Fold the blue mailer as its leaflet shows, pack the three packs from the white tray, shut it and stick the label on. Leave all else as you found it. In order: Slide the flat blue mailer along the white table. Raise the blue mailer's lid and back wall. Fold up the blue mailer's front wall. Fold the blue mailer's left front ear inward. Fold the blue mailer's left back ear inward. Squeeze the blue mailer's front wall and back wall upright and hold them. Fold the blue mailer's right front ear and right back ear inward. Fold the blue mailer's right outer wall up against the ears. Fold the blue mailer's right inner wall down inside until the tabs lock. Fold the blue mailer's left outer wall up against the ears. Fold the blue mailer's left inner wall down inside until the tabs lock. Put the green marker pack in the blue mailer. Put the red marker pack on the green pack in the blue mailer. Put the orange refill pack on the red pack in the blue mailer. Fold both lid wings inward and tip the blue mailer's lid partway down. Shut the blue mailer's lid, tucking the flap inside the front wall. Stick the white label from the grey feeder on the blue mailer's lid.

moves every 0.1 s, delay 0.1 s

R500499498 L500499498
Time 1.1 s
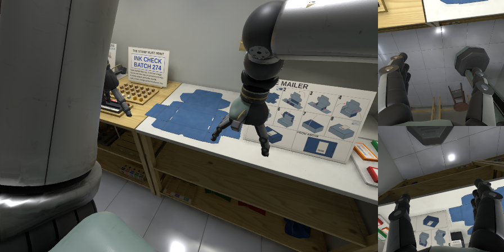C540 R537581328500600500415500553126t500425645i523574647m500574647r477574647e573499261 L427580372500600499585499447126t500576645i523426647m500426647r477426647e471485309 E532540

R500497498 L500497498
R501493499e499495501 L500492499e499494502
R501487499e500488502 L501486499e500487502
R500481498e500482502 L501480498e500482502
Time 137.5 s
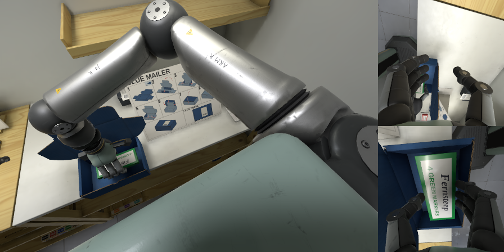C558 R430640296501600500540499408061t500458645i523536647m500536647r477537647e489538326 L363599287501600506449495586049t500534645i523467646m500467646r477467646e367513211 E471558

R489550501
R500540501
R503521501
R502511500
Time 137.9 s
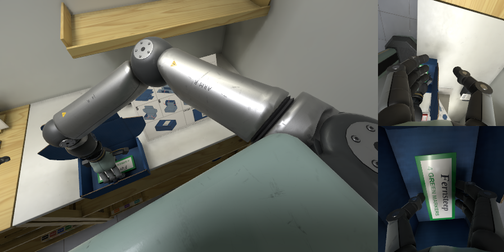C558 R422659295502600498540497408061t500458645i523536647m500536647r477536647e482551319 L364599287501600506449496586049t500534645i523467646m500467646r477467646e367512211 E471558

R501509500
R502508499
hold
hold
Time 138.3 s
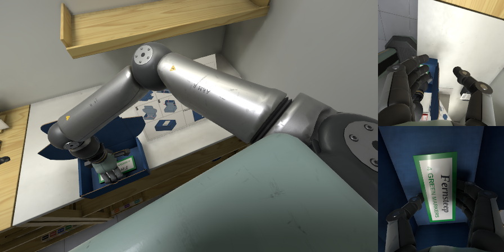C558 R422661296501600498540498408060t500458645i523536646m500536647r477536647e481553319 L363599287501600506449495586049t500534645i523467646m500467646r477467646e367513211 E471558

hold
R502503500t500509499i500495499m500495499r500495499
R502502500t500504500i500498500m500498500r500498500
R502501500t500499500i500500501m500501500r500501500
R502500500i500501500
R502499500t500499500m500501500r500501500
R502495500t500499500i500501500m500501500r500501500
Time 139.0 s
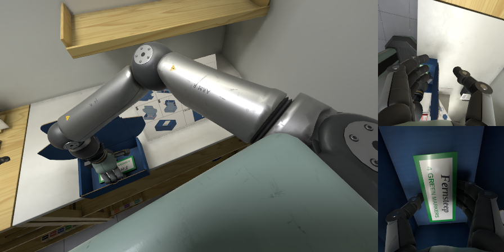C558 R422661296501600498540498408063t500457645i523538647m500538647r477538647e482553319 L363599287501600506449496586049t500534645i523467646m500467646r477467646e367513211 E471558

R503474499t500498500i500503500m500503500r500503500
R505453499t500494500i500508500m500508500r500508500
R515448499501500500500t500491500i500511500m500511500r500511500
R527457500501500500500t500491500i500511500m500511500r500511500
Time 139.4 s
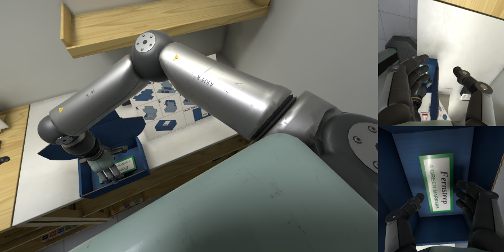C558 R423651295501600498540498408068t500455645i523541647m500541647r477541647e484546321 L364599287501600506449496586049t500534645i523467646m500467646r477467646e367512211 E471558

R540472504501500501500t500494500
R552485509t500498500
R556494514
R555498518e542493526
